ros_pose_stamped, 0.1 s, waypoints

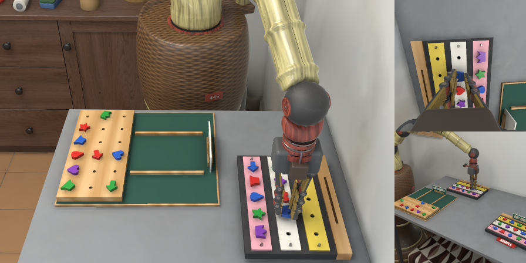R 780 -67 56, -1 0 -100, -36 -93 0, 20. Base. Camera 1393 -511 871, -72 28 -64, 35 94 1
pose: {position: {x: 0.7803, y: -0.0670, z: 0.0562}, orientation: {x: 0.983, y: -0.185, z: -0.004, w: 0.002}}
gripper: {position: 0.0198}
base: {forward: 0.0000, left: 0.0000, turn_left: 0.000}

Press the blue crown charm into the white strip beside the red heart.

pose: {position: {x: 0.7796, y: -0.0669, z: 0.0471}, orientation: {x: 0.983, y: -0.185, z: -0.001, w: 0.001}}
gripper: {position: 0.0130}
